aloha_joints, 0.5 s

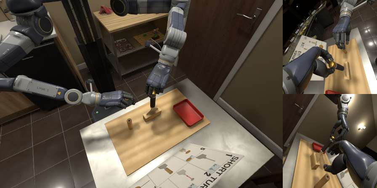R joints 46 74 -116 95 12 10 56, 488 10 973, 24 52 -82, 34 74 57, 43, tips 15 18 124, 24 77 125, 6 76 125, -10 40 66, -21 39 60. L joints 46 89 -91 85 106 -56 -31, 533 126 1040, 0 0 -100, -43 90 0, 20, tips 14 -30 125, 25 -64 125, 6 -64 125, -10 -41 57, -21 -41 52. Torso joints 643. Base. Camera 858 -102 1521, -56 28 -78, 49 87 -4
[0.799, 1.545, -1.592, 1.485, 1.858, -0.973, -0.543, 0.20, 0.014, -0.030, 0.125, 0.025, -0.064, 0.125, 0.006, -0.064, 0.125, -0.010, -0.041, 0.057, -0.021, -0.041, 0.052, 0.798, 1.299, -2.016, 1.650, 0.204, 0.167, 0.974, 0.45, 0.015, 0.018, 0.124, 0.024, 0.077, 0.125, 0.006, 0.076, 0.125, -0.010, 0.040, 0.066, -0.021, 0.039, 0.060, 0.643, 0.000, 0.000, 0.000]

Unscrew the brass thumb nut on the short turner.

[0.785, 1.720, -1.751, 1.755, 1.264, -0.840, 0.731, 0.05, 0.018, -0.048, 0.119, 0.022, -0.054, 0.122, 0.006, -0.057, 0.122, -0.010, -0.042, 0.056, -0.022, -0.042, 0.051, 0.797, 1.295, -2.017, 1.647, 0.203, 0.168, 0.972, 0.45, 0.015, 0.018, 0.124, 0.024, 0.077, 0.125, 0.006, 0.076, 0.125, -0.010, 0.040, 0.065, -0.021, 0.039, 0.060, 0.644, 0.000, 0.000, 0.000]
